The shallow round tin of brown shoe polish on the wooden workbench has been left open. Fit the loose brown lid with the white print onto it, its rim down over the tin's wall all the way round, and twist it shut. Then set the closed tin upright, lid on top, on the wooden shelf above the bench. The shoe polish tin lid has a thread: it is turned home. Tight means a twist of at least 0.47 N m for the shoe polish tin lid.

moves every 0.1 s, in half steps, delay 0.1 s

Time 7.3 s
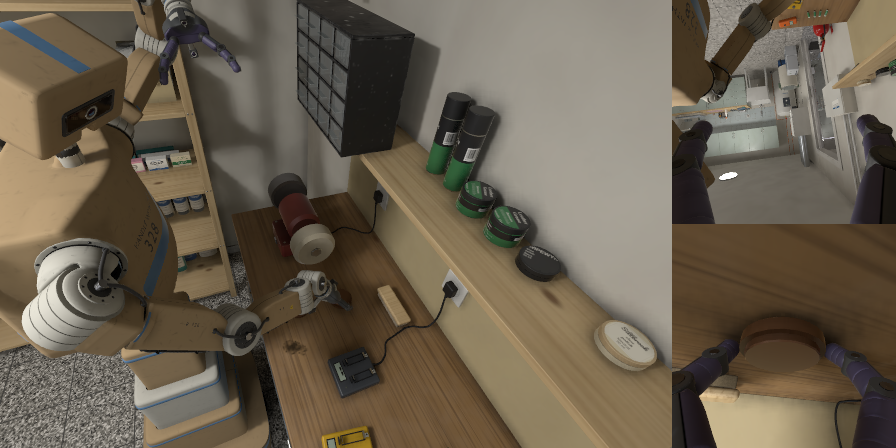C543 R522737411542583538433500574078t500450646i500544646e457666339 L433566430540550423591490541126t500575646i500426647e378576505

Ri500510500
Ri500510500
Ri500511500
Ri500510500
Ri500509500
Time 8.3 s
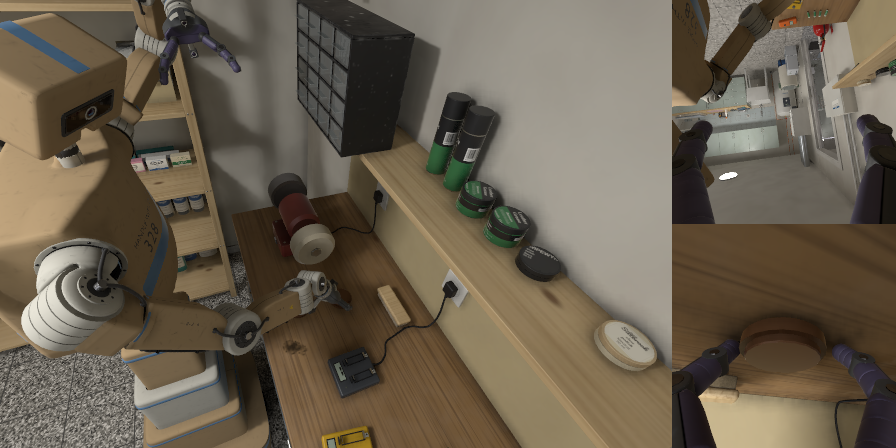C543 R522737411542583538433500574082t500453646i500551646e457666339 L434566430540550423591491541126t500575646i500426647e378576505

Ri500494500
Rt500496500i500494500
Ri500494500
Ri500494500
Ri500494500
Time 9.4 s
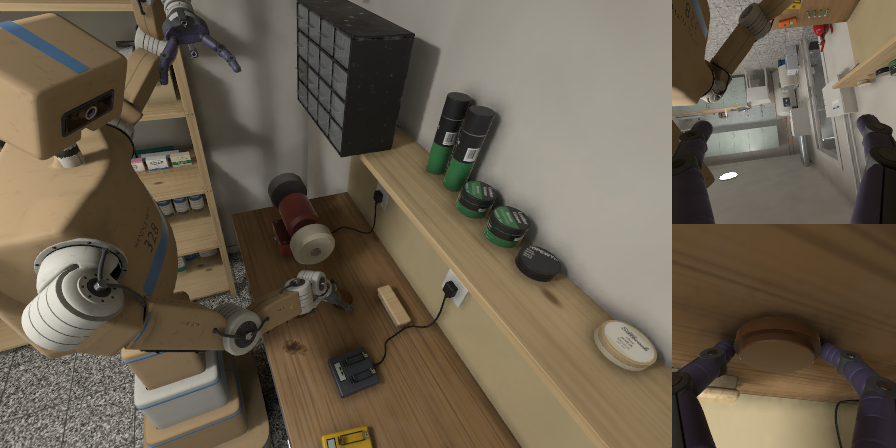C543 R522737411542583538433500574074t500449646i500539646e457666339 L434566430540550423591491541126t500575646i500426647e378576505

Rt500514500i500485498
Rt500520499i500477496
R496490493i500475495
R493480485t500518498i500474494
R486470474
R477462456500502500500
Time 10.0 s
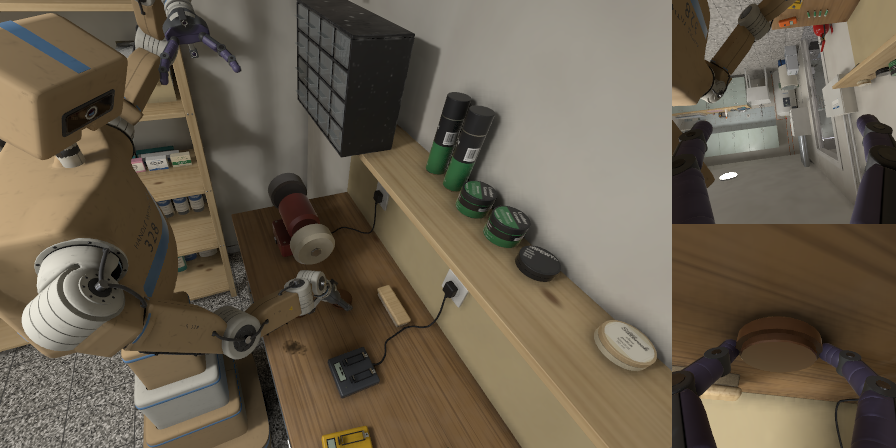C543 R521735409542583537433500574069t500453646i500539646e456669333 L434566430540550423591491541126t500575646i500426647e378576505

R469470439500506500500
R465486428500510500500e462536434
R461496422500512500500
R461496422502512500500
R462504426500512500500
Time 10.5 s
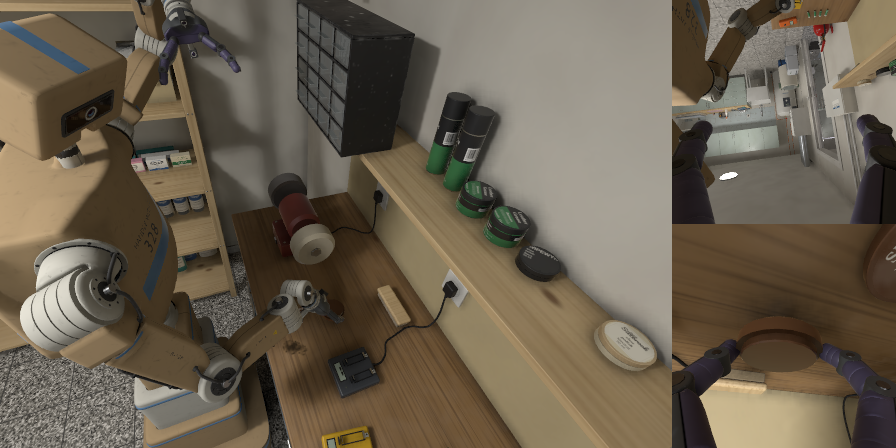C543 R512730391545583534439501579069t500453646i500539646e446678314 L434566430540550423591491541126t500575646i500426647e378576505

R466518434500508500500
R476526452500504500500
R486524470
R493518485500502500500
R495512495
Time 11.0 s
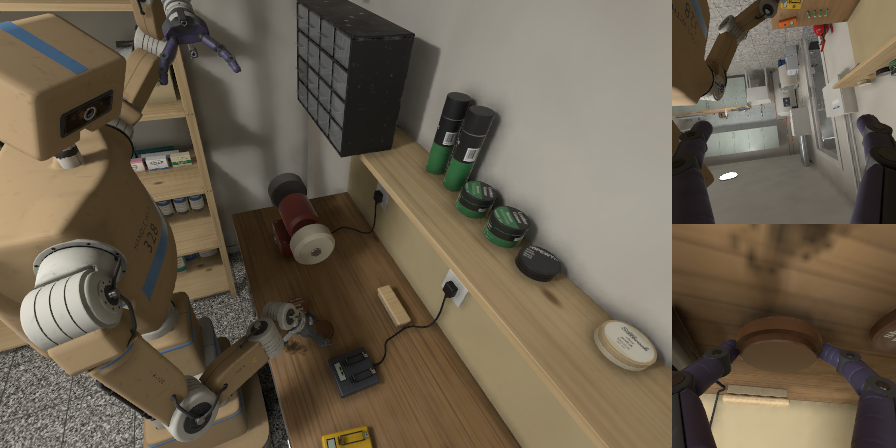C543 R506736377546583532443500582069t500453646i500539646e440679303 L434566430540550423591491541126t500575646i500426647e378576505

R498506498
R498504498
hold
hold
hold
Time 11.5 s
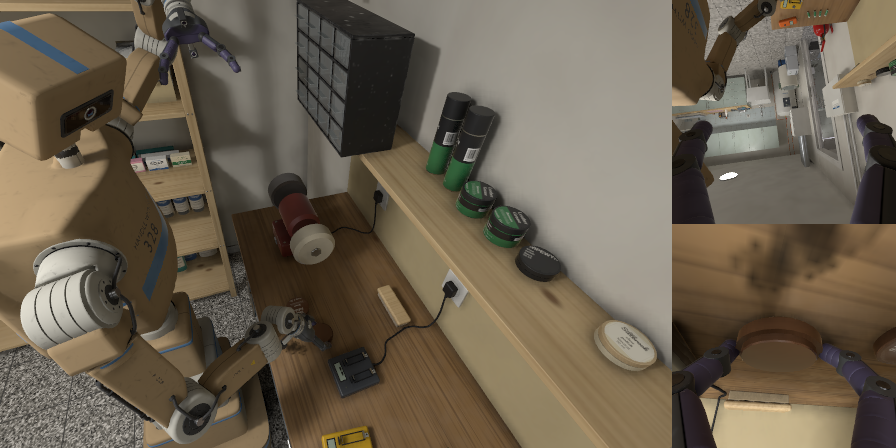C543 R505737377546583532444500583070t500452646i500539646e440679303 L434566430540550423591491541126t500575646i500426647e378576505

Rt500513499i500482497
R498498498t500504500i500495500
Rt500499500i500501500
R498494498t500497500i500503500
R498484498t500495500i500507500
R498470500500498500500t500485500i500521500
R493458506496492501500t500488500i500518500
R486452513492482500500t500496500i500512500
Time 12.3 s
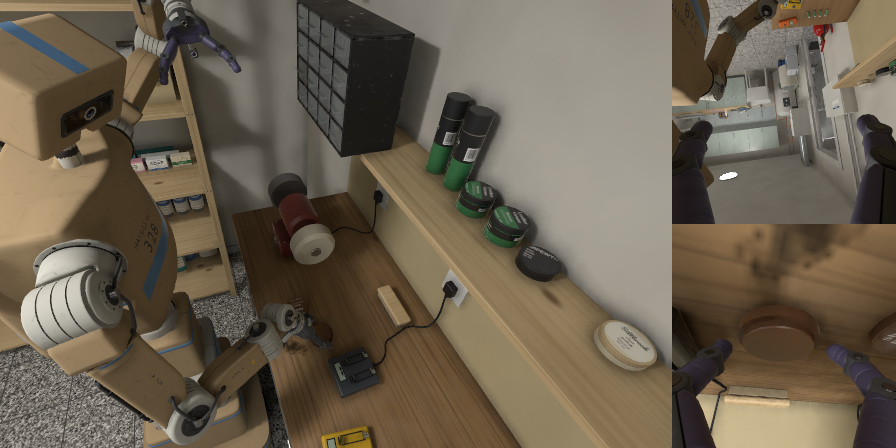C543 R504732378545583532441501581100t500439646i500555647e440679304 L434566430540550423591491541126t500575646i500426647e378576505

R477464525485466499500i500503500
R467478536479452498500t500503500
R461486541475446499500
R460490541475446499500e510498567
R460490541475446499500
